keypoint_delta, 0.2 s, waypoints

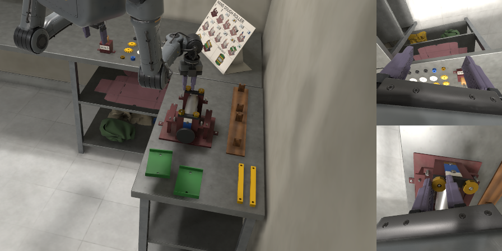R 95 919 1419, 0 100 0, 98 0 17, 27. L -348 832 1633, 9 99 14, -86 0 52, 94. Base. Camera 1084, 6 62 78, 99 -10 0

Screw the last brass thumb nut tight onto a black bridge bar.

R500500500508500519492500480 L500500500 B500500500
